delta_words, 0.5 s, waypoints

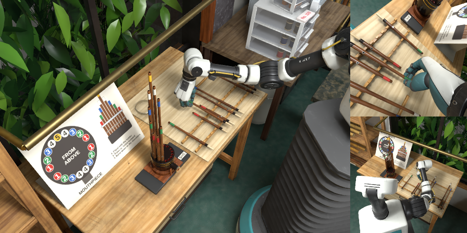R 69 1075 1004, 23 92 31, -56 39 -73, 4, tips 15 38 124, 23 58 126, 6 58 125, -10 41 57, -21 40 52. Base. Camera 1136, 0 76 65, 100 0 0

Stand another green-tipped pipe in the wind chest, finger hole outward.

R left 36 up 51 near 38 tipnear 6 ccw 16 tipleft 13 close 4t502514495i499493498m500494497r499503498l500502498 B500500500
